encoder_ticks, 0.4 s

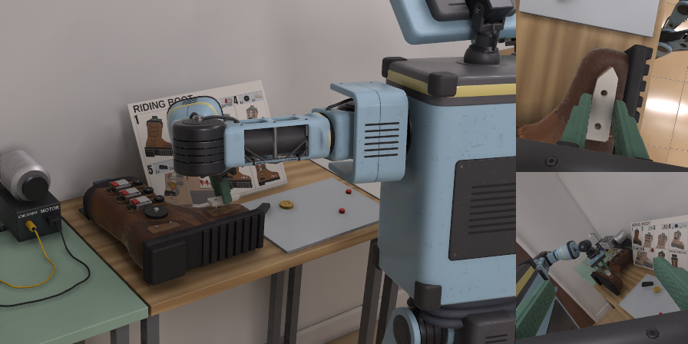R joints 47 48 5 123 -54 70 -2, 344 -204 485, 12 99 -7, 93 -14 -35, 110. L joints 89 105 -92 123 -80 70 -58, 267 458 151, 8 -28 -96, -95 -30 1, 24. Torso joints 511. Base. Camera -1331 857 978, 87 -26 -42, -27 -96 5
2579,2592,2101,3446,1428,2844,2022,110,3057,3239,1006,3444,1143,2843,1388,24,511,0,0,2048

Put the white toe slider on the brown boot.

2581,2591,2099,3445,1427,2844,2022,110,3043,3230,989,3440,1131,2815,1389,15,511,0,0,2048
